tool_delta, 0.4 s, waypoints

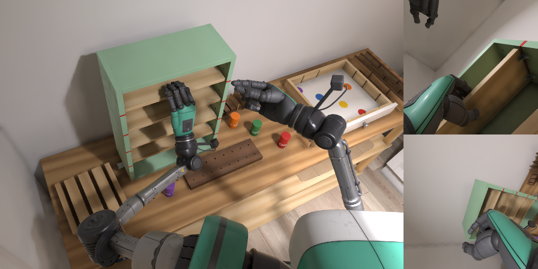R 137 529 512, -98 -21 4, -6 45 89, 9, tips 16 29 125, 15 64 125, 6 43 74, -10 40 66, -22 39 59. L -7 721 667, -47 -14 87, -23 97 3, 26, tips 15 -26 125, 21 -67 126, 4 -67 126, -12 -67 121, -27 -70 109. Base. Camera 1126, 8 81 57, 99 -10 0

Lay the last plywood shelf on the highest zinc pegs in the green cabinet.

R500500500500500500501t500500499i500500500m500500500r500500500l500500500 L497496413500500500501t500500500i500500500m500500500r500501500l500500500 B500500500
